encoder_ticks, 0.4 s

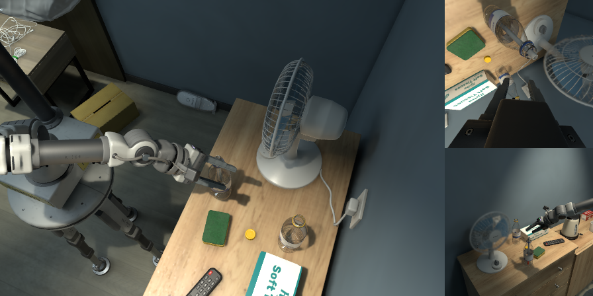R joints 61 36 83 118 -69 23 -91, 563 92 234, 64 30 -71, 23 80 55, 41. Torso joints 376. Camera 721 -240 1032, -22 44 -87, 93 37 -4
2745,2454,2995,3385,1265,2308,1011,41,376

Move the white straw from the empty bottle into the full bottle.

2807,2373,3080,3437,1197,2308,903,41,376
